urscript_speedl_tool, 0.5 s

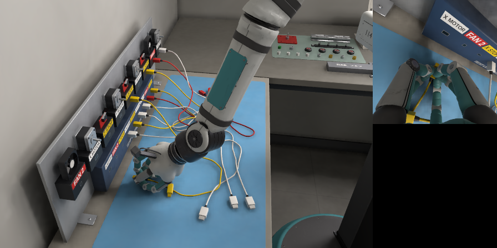R -126 667 678, -65 72 23, 53 21 82, 8, tips 0 -12 141, 5 -2 138, 7 8 139, -3 14 141, -11 -9 142. Camera 688, -1 59 81, 100 1 0

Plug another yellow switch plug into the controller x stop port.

speedl(in_tool([0.031, -0.010, -0.035, 0.00, 0.00, 0.00]), a=5)
rq_move(255)
set_thumb([0.000, 0.000, 0.000])
set_index([0.000, 0.000, 0.000])
set_middle([0.000, 0.000, 0.000])
set_ring([0.000, 0.000, 0.000])
set_little([0.000, 0.000, 0.000])
